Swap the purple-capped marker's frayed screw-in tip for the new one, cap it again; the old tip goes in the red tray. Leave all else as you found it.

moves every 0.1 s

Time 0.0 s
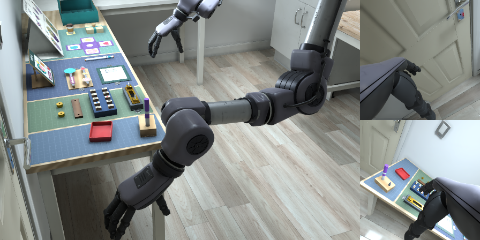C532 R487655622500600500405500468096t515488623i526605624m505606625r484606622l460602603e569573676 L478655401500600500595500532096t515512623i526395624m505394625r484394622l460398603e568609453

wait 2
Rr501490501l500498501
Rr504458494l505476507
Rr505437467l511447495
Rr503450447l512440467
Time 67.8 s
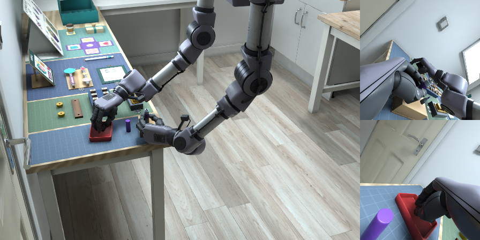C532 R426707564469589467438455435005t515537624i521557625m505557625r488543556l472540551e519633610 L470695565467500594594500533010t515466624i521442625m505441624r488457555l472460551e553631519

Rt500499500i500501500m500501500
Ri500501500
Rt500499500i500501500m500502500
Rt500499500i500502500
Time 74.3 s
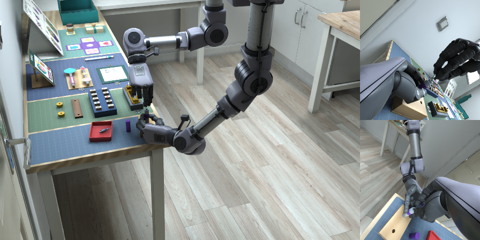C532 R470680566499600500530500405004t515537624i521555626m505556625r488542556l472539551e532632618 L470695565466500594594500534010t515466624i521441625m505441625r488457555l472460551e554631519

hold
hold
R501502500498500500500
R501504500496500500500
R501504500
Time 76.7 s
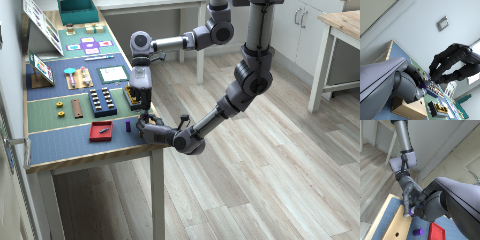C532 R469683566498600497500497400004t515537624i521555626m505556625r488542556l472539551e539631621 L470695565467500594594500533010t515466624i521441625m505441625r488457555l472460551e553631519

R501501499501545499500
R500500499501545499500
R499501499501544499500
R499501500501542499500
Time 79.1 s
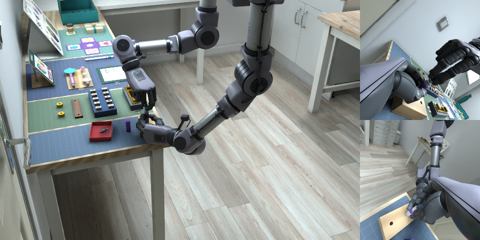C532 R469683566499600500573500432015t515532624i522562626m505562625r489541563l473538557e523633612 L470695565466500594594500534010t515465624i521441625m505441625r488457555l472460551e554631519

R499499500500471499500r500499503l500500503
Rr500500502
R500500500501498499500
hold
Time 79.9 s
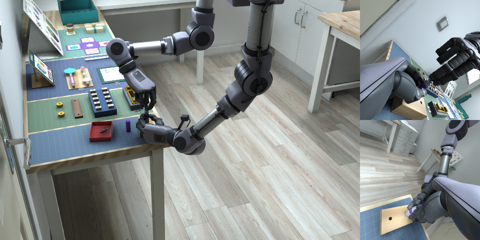C532 R469683566500600500584500445009t515535624i521558626m505559626r489540566l473538559e518632607 L470695565466500594594500534010t515465624i522441626m505441625r488457555l472460551e554631519

Rt500504500i499493499m500497500
R500500500500501500500i500497499m500500499
R500500500500504500500t501505498i500496498m500496498 Lt503473489m500512495
R501500500500517501500t501509497i500494498m500494498r500500497l500500498
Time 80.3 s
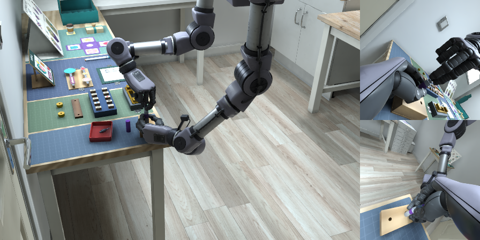C532 R469683566500600500582500443006t515536624i521556626m505559625r489540566l473538559e518632608 L470695565466500594594500534010t515465624i522441626m505441625r488457555l472460551e553631519

R501500500501532501500t501509497m500494498
R502500501500544500500t501509497i499494498r500500497l500500497
R501500500500552500500t501511496i499493497m500494497r500500497
R501500500500553500500t501512496m500493497l500500498
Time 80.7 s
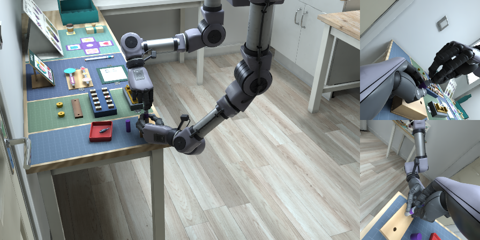C532 R469683566501600501527501404004t515537624i521554625m505557625r489540561l473538556e529633617 L469695565467500594594500533010t515465624i522441626m505441625r488457555l472460551e553631519

R501500499500554501500t501513496r500500497l500500498
R501500499499554501500r500501497l500500498
R501501499499554501500l500501498
R501501498500554501500r500501497l500501498
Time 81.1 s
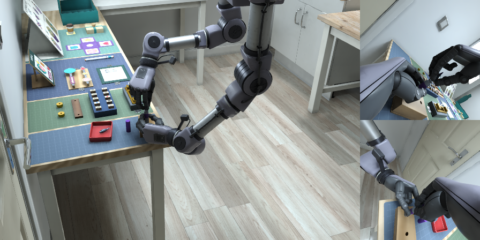C532 R470683566501600500461501408004t515538624i521555625m505557625r488541558l473538554e549629620 L470695565467500594594500533010t515465624i522441626m505441625r488457555l472460551e553631519

R500500498501551501500
R501500499500532501500
R500500501r500501499l500501499
Rt501510496m500494497
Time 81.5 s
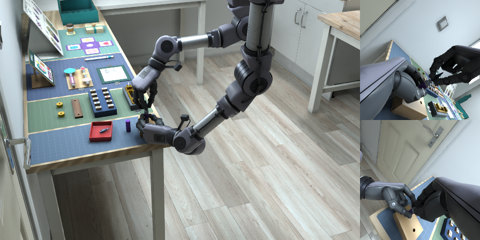C532 R470683566500600499422500437004t515538624i521555625m505558625r488542556l472539552e561625613 L470695565467500594594500533010t515465624i522441626m505441625r488457555l472460551e553631519

Rt501508497i500495498l500501499
Rt501506498i500496499m500496498
Rt500502500i500499500m500499500
R500500500501499500500t500501500i500501500m500501500l500499501
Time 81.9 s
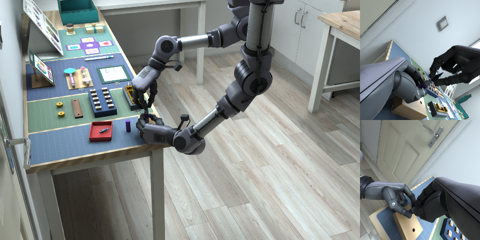C532 R470683566500600500422500437005t515536624i521555626m505558626r488543556l472540551e561625613 L470695565467500594594500533010t515465624i522441626m505441625r488457555l472460551e553631519

R500500500501497500500t499500500
R500500500500491500500t500499500m500501500
R500501501500476500500i500501500m500501500
R500501502500460500500t500497500i500503500m500503500
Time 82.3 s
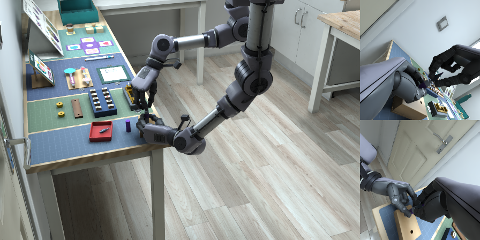C532 R470683566500600501441501420009t515535624i521557626m505560626r488543556l473539552e557627616 L470695565466500594594500534010t515465624i521441626m505441625r488457555l472460551e553631519

R499500502500452500500t500497500i500504500m500504500
R499499501499451500500t500498500i500503499m500502500
R499499500499451499500r500499501
R499499501500450499500i500502500m500499500r500498505l500499503
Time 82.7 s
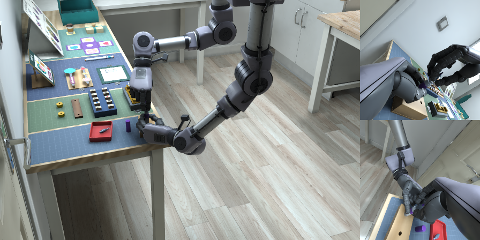C532 R470683566499600501508501400014t515533624i522561625m505562626r488542556l473539552e540631620 L470695565466500594594500534010t515465624i521441626m505441625r488457555l472460551e554631519

R498499501500450499500t500499500r500497506l500499505
R499500501500450499500r500498506l500499505
R499500500499450499500r500500505l500500504
R499499499499454499500 L501501500
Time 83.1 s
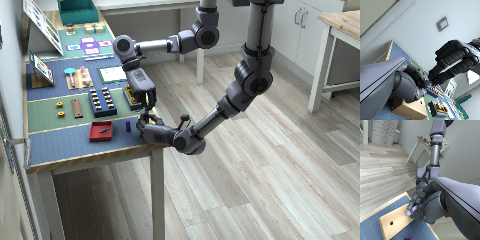C532 R469683566499600499573501431015t515532624i522562625m505562626r489540564l473538558e523633612 L470695565466500594594500534010t515465624i521441626m505441625r488457555l472460551e554631519

R499498499500471499500r500500502
R500499500501489499500r500500501
Rr500500501
hold
Rt500502500i500498500m500498500
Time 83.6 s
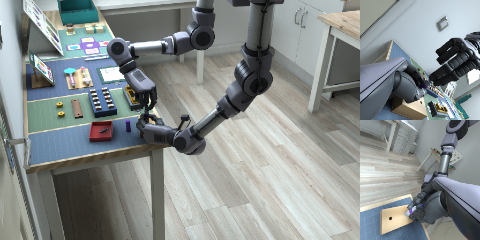C532 R469683566499600500583500445015t515532624i522562625m505562626r489540566l473538559e518632608 L470695565466500594594500534010t515465624i521441626m505441625r488457555l472460551e554631519

Rt500505500i500495500m500494500
hold
R500500500500501500500t500505500i500495500m500499499
R500500500t500503500i500495500
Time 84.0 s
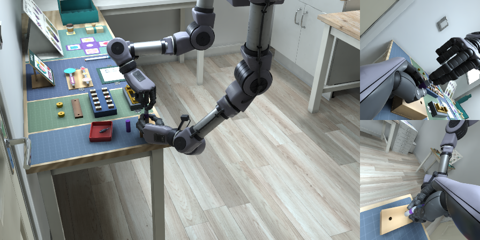C532 R469683566500600500583500444007t515536625i521557626m505559626r489540566l473538559e518632608 L470695565466500594594500534010t515465624i522441626m505441625r488457555l472460551e553631519

R500500500500501499500t500501500i500498500m500498499
R500500500500504499500t501505498i500497498m500494498r500500499
R500500500500517500500t501510496i500496497m500492497r500500497l500500497
R501501500500532500500
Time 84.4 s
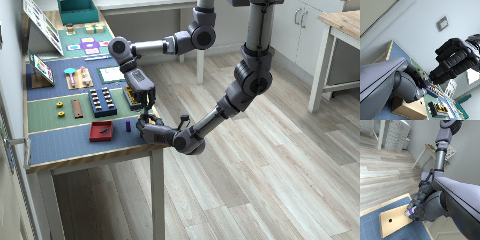C532 R469683566500600500572500431005t515538624i521556625m505558625r489540564l473538557e519633609 L470695565467500594594500533010t515465624i522441626m505441625r488457555l472460551e553631519

R502500500500544500500t501510497i500495499r500500497
R502500500500550501500t501511497r500500497l500500498 Lt502474489m500512494
R502500499500553501500t501512496i500494498m500492497l500500498
R501500499500553500500t501513495r500500497l500500498
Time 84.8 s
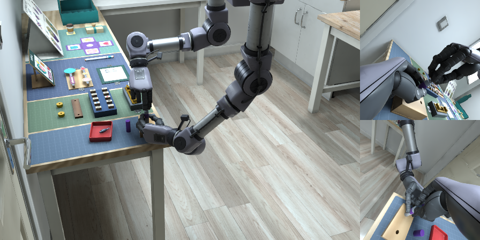C532 R470683566501600501508501400004t515538624i521555625m505558625r489540561l473538555e534632619 L470695565467500594594500533010t515465624i522441626m505441625r488457555l472460551e553631519

R500500499499555501500l500501498
R501501499500553501500r500501497l500501498
R501500499500553501500l500501498
R500500498500550501500
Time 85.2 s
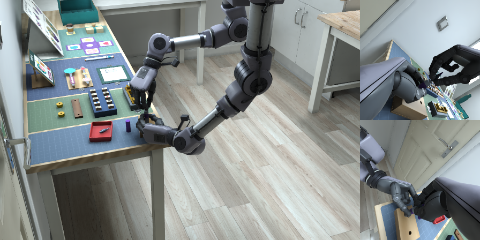C532 R470683566501600500436501423004t515538624i521555625m505558625r488541557l473539552e554628618 L470695565467500594594500533010t515465624i522441626m505441625r488457555l472460551e553631519

R500500499500533502500r500501499l500501499
R500500500
hold
Rr500501499l500501499
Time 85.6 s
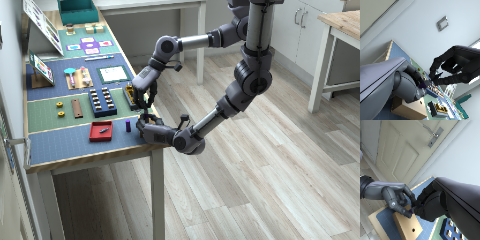C532 R470683566499600500422499437004t515538624i521555625m505557625r488542556l472540551e561625613 L470695565467500594594500533010t515465624i522441626m505441625r488457555l472460551e553631519

Rt501510497i500496499m500494498
Rt500503499i500499499m500498499l500499500
R500500500500499500500t500499500i500501500m500501500r500499501l500499501
R500500500500496500500
R500500500500491500500t500499500i500501500m500501500
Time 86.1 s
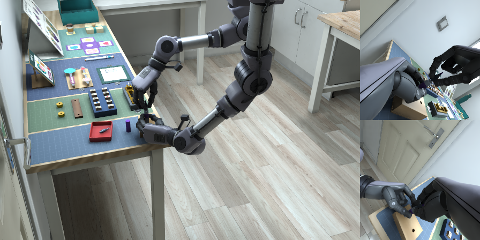C532 R470683565499600500423499436006t515536624i521557625m505559626r488542556l472540551e560625613 L470695565467500594594500533010t515465624i522441626m505441625r488457555l472460551e553631519

R500500501500476499500i500501500m500501500
R500500501500461499500t500497500i500503500m500503500
R499500502500453500500i500503500
R499500501500451500500
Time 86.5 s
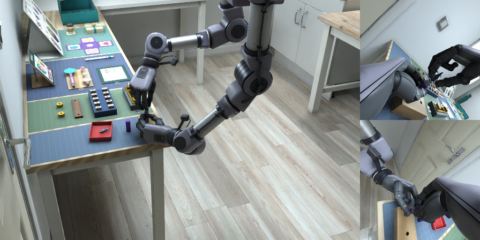C532 R470683566499600501464500407012t515534624i522560625m505561626r488542557l472540552e549629620 L470695565466500594594500534010t515465624i522441626m505441625r488457555l472460551e554631519

R499500501500450499500r500499504l500499503
R499499501500449499500i500501500r500499505l500498505
R499499501500450499500t500499500r500499506l500498505
R499500500500449499500r500499505l500499504
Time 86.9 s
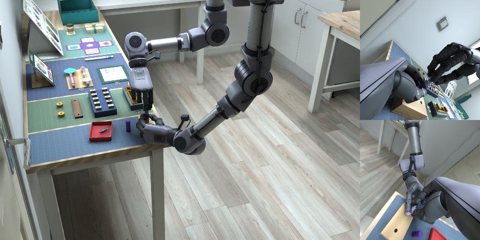C532 R470683566499600501526501403013t515533624i522561625m505562626r489541561l473538555e531633617 L470695565466500594594500534010t515465624i522441626m505441625r488457555l472460551e554631519

R499500500500449499500l500500503
R499499500500454499500r500500502
R500499500500471498500
R500499499501489499500r500500501
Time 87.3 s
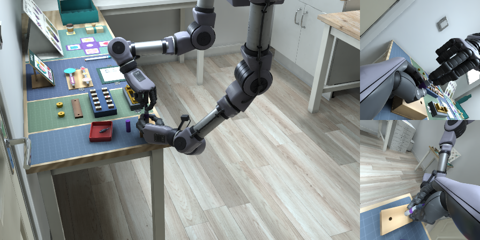C532 R469683566499600499582500443014t515532624i522561625m505562626r489540565l473538559e518632608 L470695565466500594594500534010t515465624i522441626m505441625r488457555l472460551e554631519

hold
hold
R500500500500500499500t500501500m500497499
Rt500504500i500496500m500494499
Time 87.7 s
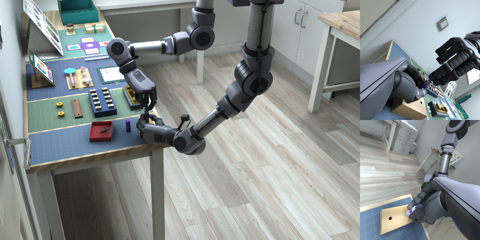C532 R469683566499600500583501445014t515532624i522561625m505562626r489540566l473538559e518632607 L470695565466500594594500534010t515465624i521441626m505441625r488457555l472460551e554631519

R500500501500501499500
Rt500504500m500501500
R500500500500501500500t500504500i500496500m500501500
R500500500500504500500t500502500
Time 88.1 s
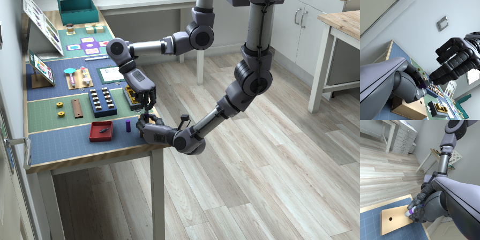C532 R469683566501600500583500444007t515537624i521558625m505560625r489540566l473538559e518632608 L470695565467500594594500533010t515465624i522441626m505441625r488457555l472460551e553631519

R501501500500517500500i500500499m500498500
R501501500500532500500t500505498i500498499m500495498r500500499l500500499
R502501500500545500500t501510496i500496498m500493497r500500497l500500497
R502501500500550500500t501513495i500494498m500493496
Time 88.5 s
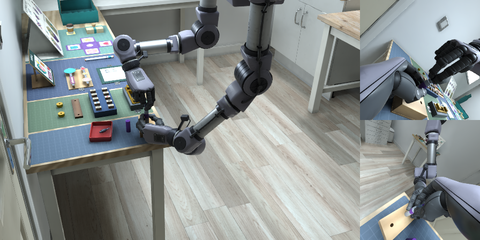C532 R469683566501600500553500415005t515538624i521557625m505559625r489540565l473538558e525633614 L470695565467500594594500533010t515465624i522441626m505441625r488457555l472460551e553631519

R502500499500553501500m500493497r500500497l500500498
R501500499500553501500r500500497l500500498
R501500499499554501500l500500498
R501500499500553501500r500500497l500500498
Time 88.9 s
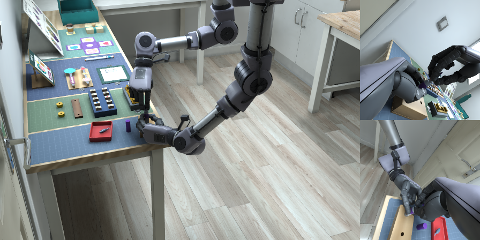C532 R470683566501600500478500402004t516539623i521556624m505559625r489540561l473538555e544631621 L470695565467500594594500533010t515465624i522441626m505441625r488457555l472460551e553631519

R501500498500553501500
R500500498500550501500m500493497r500501497l500501498
R500500500500533502500
hold
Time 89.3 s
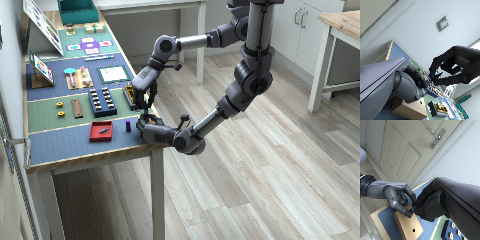C532 R470683565501600499423500436004t516539623i521556624m505558625r488541558l473539553e560626614 L470695565467500594594500533010t515465624i522441626m505441625r488457555l472460551e553631519

Rt500509497i500496499m500494498r500501498l500501498
R500500500500500500500t500510496i500495498m500493497
Rt500507498i500497499m500495498r500501499l500501499
Rr500501499
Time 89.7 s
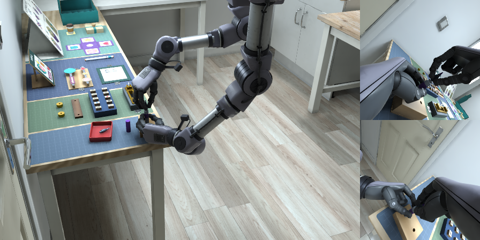C532 R470683566500600499422499437004t515538624i521556624m505558625r488542556l472539551e561625613 L470695565467500594594500533010t515465624i522441626m505441625r488457555l472460551e553631519

Rt500506498i500498499m500496498r500501500
Rt500502500i500499500m500499500
R500500500500499500500t500500499i500501500m500501500r500499500
R500500500500496500500t500499500r500499500
R500500500500491500500i500501500m500501500
R500500501500476500500t500499500i500501500m500501500
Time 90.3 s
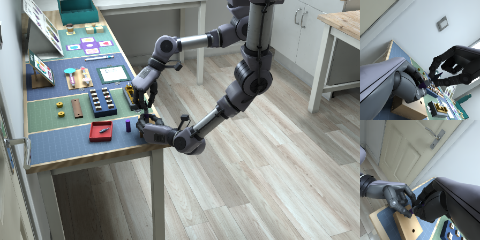C532 R470683565500600499425499434007t516537624i521557625m505560625r488542556l472540551e560626614 L470695565466500594594500534010t515465624i522441626m505441625r488457555l472460551e553631519

R500500501500460500500t500498500i500502500m500502500
R499500502500452500500
R499500501500451499500t500499500
R499500501500450499500t500499500i500501500r500499503l500499502
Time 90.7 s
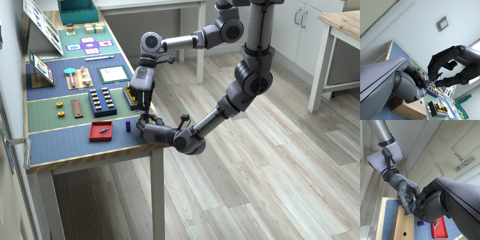C532 R470683566500600500482500402011t516535624i522560625m505562625r488542556l472540551e544631621 L470695565466500594594500534010t515465624i521441626m505441625r488457555l472460551e554631519

R498499501500451500500r500499504l500499503
R499499501500450500500t500499500r500499505l500499504
R499499500500450499500t500499500l500499503
R499500500500451499500i500501500r500500503l500499502
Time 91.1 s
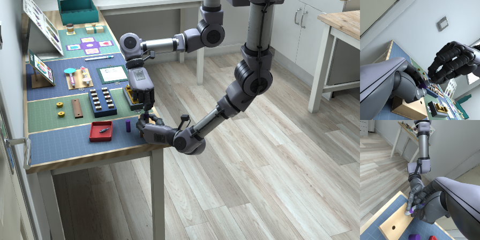C532 R469683566499600500551501414012t515534624i522560625m505562625r489540561l473538555e526633615 L470695565466500594594500534010t515465624i521441626m505441625r488457555l472460551e554631519

R499499500500453499500r500500503l500499502
R500499499500469499500t500499501r500500503l500500503
hold
Rt500499500r500500502l500500502
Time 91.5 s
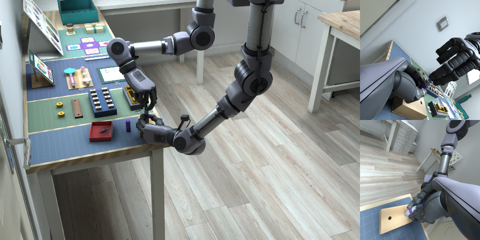C532 R469683566499600499584500445014t515533625i522561625m505562625r489540564l473538558e518632608 L470695565466500594594500534010t515465624i522441626m505441625r488457555l472460551e554631519

R500500501501500499500
hold
R500500500
Rt500501500m500498500
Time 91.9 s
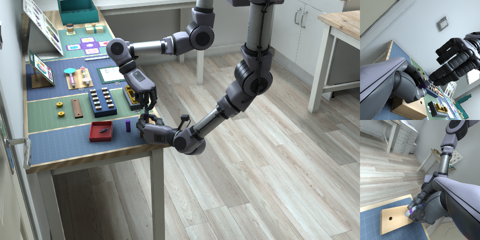C532 R469683566500600500584500445015t515532624i522561625m505562625r489540566l473538559e518632607 L470695565466500594594500534010t515465624i521441626m505441625r488457555l472460551e554631519

Rt500504501i500497501m500495500
R500500500500501500500m500495500
Rt500505500i500496500m500499500
R500500500500501500500t500507499i499494499m500501499
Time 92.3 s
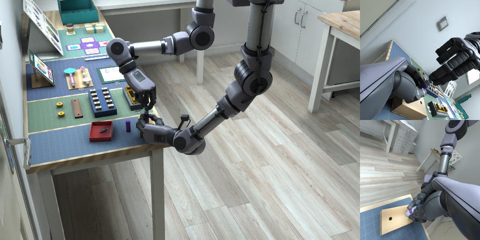C532 R469683566500600500583500444007t515536625i521558626m505559626r489540566l473538559e518632608 L470695565467500594594500533010t515465624i522441626m505441625r488457555l472460551e553631519

R500500500500501500500t500505499i499494499
R500500500500504500500t500503499i500499500m500497499
R501500500500517500500t501507497i500497498m500493498r500500499l500500499
R502501500500532500500t501511496i500496498m500492497r500500497l500500497
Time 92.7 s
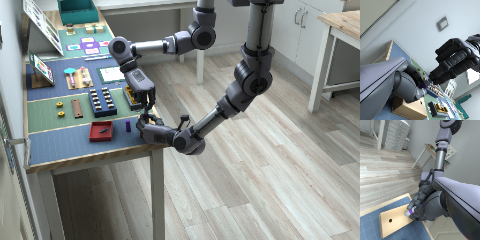C532 R469683566500600500572500431005t515538624i521556625m505559625r489540565l473538559e520633609 L470695565467500594594500533010t515465624i522441626m505441625r488457555l472460551e553631519

R502501500500544500500i500495498
R501500500500551500500t501512496i500495498r500500497l500500498
R501500499500553501500t501513495i500494498m500493497r500500497l500500498
R502500499500554501500t501514495l500500498
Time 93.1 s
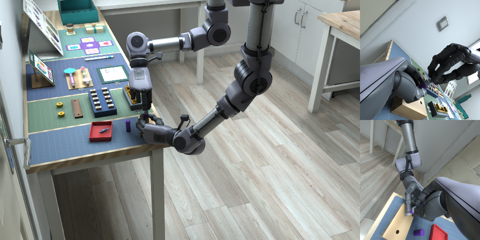C532 R469683566500600501517501401004t515539624i521556625m505558625r489540561l473538556e534632619 L470695565467500594594500533010t515465624i522441626m505441625r488457555l472460551e553631519

R502500499500553501500r500500497l500500498
R501500499500553501500l500501498
R500500499500554501500r500501497l500501498
R500500498500551501500
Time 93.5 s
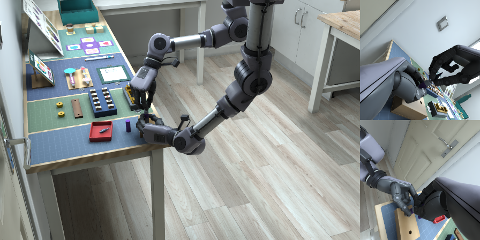C532 R470683566501600500443501418003t515539624i521556625m505558625r488541558l473538553e554628618 L470695565467500594594500533010t515465624i522441626m505441625r488457555l472460551e553631519

R500500499500532501500 Lt502475490i499516494m500513494
R500500500500511501500r500501499l500501499
hold
hold
